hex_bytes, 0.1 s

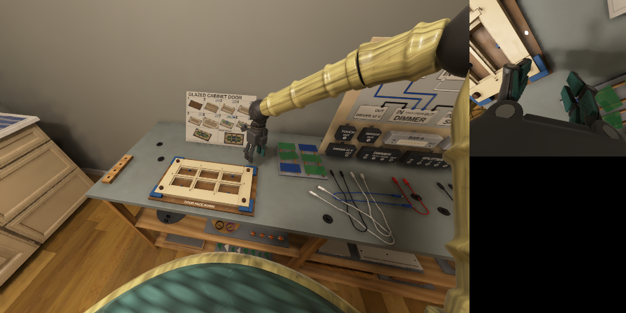R 98 517 566, 0 100 -1, 81 0 59, 67. Base. Camera 618, 0 68 73, 100 0 0

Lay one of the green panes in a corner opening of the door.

7979007FD80880C65866D800800800
